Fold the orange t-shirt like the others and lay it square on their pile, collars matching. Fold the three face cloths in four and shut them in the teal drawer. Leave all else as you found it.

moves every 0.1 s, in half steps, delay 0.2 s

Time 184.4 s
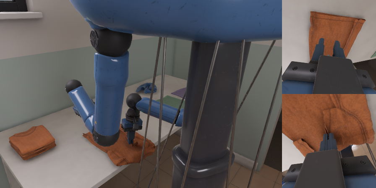C524 R489666468492600496591509540002e569615444 L437648488523594526563465569026e470614412

hold
R498504500502502498500
R496510500502504498500
R494510499500506498500
R494510499500506496500
R494510499502504496500
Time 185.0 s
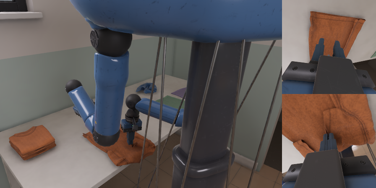C524 R489667468493600497592508538002e568615444 L437648488523594526563465569026e470614412

R494508501502504498514
R496504500
hold
R500500500
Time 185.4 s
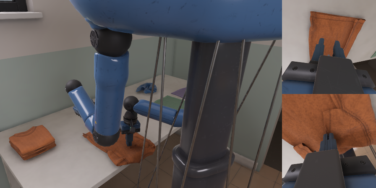C524 R487670468495600498594505535002e566614444 L437648488523594526563465569026e470614412

hold
hold
hold
hold
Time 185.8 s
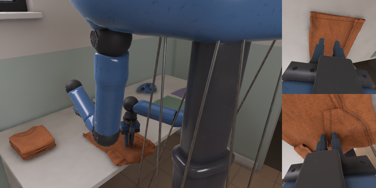C524 R487670468495600498594505535016e566614445 L437648488523594526563465569026e470614412

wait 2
R497498496 L494502503495500505500
R491494493500500500503 L487506506491502509500
R489486493498496504500 L483510506487502510500
R491480491495490509500 L481516506487500510500
R493472489492486515500 L483520506489500511500
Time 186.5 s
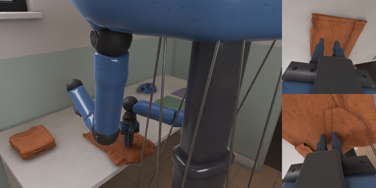C524 R486669467495600498594505535016e565614445 L436649489520595522565470570026e469614414

R495468489492484517500 L485524504491500511500
R497474490492484519500 L488522502491500509500
R498482488490484519500 L488520500491500507500
R496490487488484517500 L488518500493500507500
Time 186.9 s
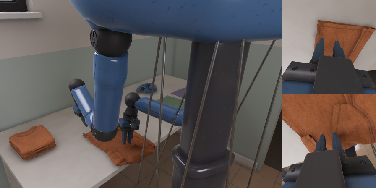C524 R484663465485599492589517543019e568615444 L432654490512598513567482572026e468613417

R494498487488484515504 L488518500495500507500
R494500485488482517500 L490516501495500505500
R496500485486482516505 L490516501493500505500
R496502485486484514500 L490514499493500505500
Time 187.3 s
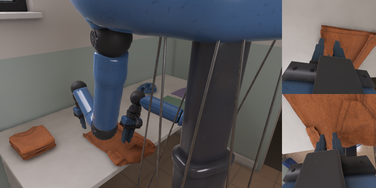C524 R483661462474595482580532552019e572615443 L429658491507599508568490573026e467612419

R496504485488484515500 L492512499495500505500
R496506483488482517500 L492512499495500505500
R496506483488484517500 L492510497495500505500
R498508488491488511503 L494506497496500503500
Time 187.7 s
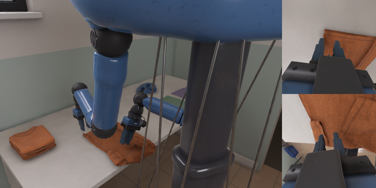C524 R482662459466589469567546558024e574615443 L427661490503600503568496573026e467612421

R497506492493492507500 L498504498
L500502498498500502500
R500500498500498502500
L500500500
